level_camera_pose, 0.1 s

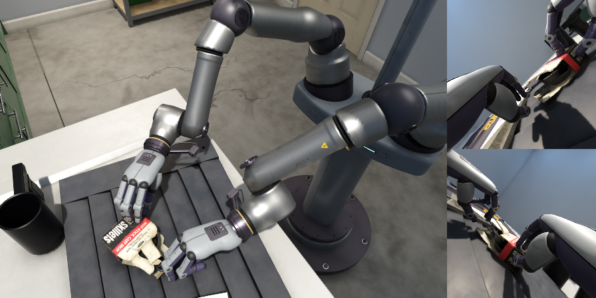R -191 674 364, -21 76 -62, -24 -65 -72, 22, tips 17 32 137, 24 71 138, 6 72 137, -13 67 133. L -89 682 237, -48 78 -40, 74 60 30, 21, tips 17 -33 137, 24 -70 138, 5 -70 138, -11 -30 88. Camera 745, 1 77 64, 100 -1 0
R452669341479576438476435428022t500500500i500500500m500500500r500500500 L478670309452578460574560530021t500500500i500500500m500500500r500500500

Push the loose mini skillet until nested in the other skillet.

R452669341479576438477435428008t499504499i500496499m500499500 L477671310452578460574560530021t500499499i500499500r500500499
